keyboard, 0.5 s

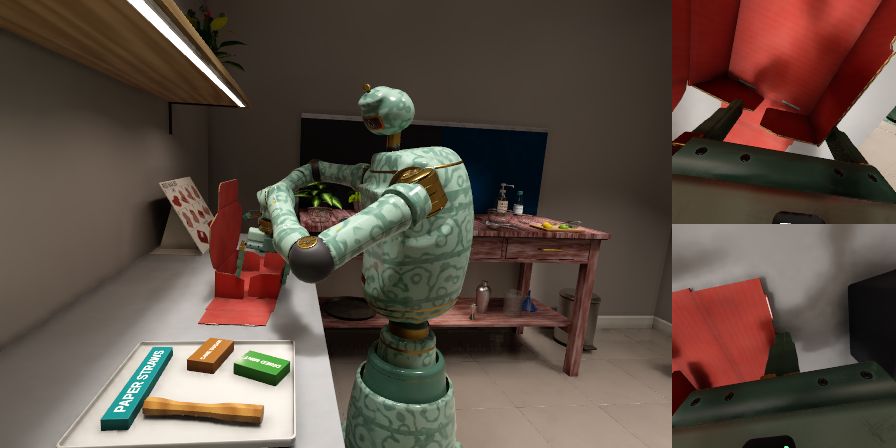R -234 363 1382, 0 100 7, -4 -7 100, 0. L -183 319 980, -18 98 -4, 96 18 21, 109. Base. Camera 384, 1 17 99, 100 -5 0

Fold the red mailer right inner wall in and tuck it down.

R> d1 r52 s28
